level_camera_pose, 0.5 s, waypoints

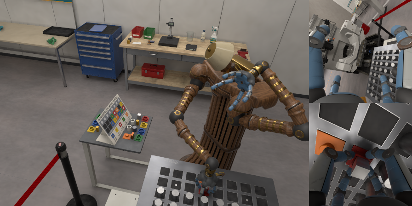R 396 1423 887, 0 100 0, -55 0 -84, 46, tips 0 -33 179, 33 -1 178, 0 32 179, -33 -1 179. L 427 691 1012, -78 28 -56, -52 22 83, 195, tips 0 110 179, 110 0 179, 0 -110 179, -110 0 179. Base. Camera 2346, 2 61 79, 100 -3 0
R599856472500600500445500416046t500500500i500500500m500500500r500500500 L607673503422528444448522583195t500500500i500500500m500500500r500500500 B500500500

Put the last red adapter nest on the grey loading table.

R597840474500600500444500417029t500522489i475500486m500472484r527500485
